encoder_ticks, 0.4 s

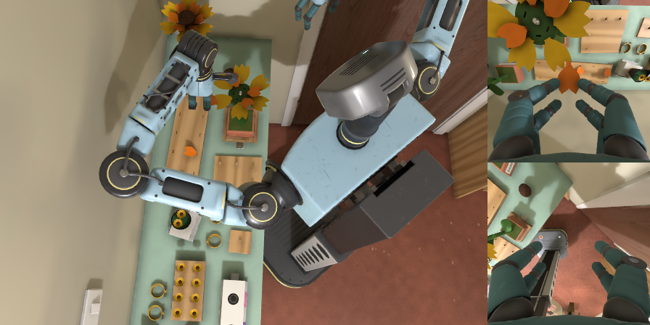R joints 127 64 -107 118 -69 97 -36, 398 -246 353, 1 0 -100, -1 -100 0, 74, tips 19 -45 131, 19 45 131, -19 45 131, -19 -45 131. L joints 111 46 -96 117 105 -94 28, 405 146 316, 3 5 -100, -74 67 1, 23, tips 19 20 131, 19 -20 131, -19 -19 131, -19 19 131. Torso joints 758. Base. Camera -39 364 1284, 23 -19 -95, -63 -78 0
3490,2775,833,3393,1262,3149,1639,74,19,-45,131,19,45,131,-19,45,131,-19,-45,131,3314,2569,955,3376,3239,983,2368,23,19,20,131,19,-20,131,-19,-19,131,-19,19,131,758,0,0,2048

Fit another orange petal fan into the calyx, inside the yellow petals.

3490,2776,833,3395,1262,3148,1640,75,19,-46,131,19,46,131,-19,46,131,-19,-46,131,3281,2418,952,3293,3217,1018,2437,9,19,19,131,19,-17,130,-19,-19,131,-19,19,131,758,0,0,2048
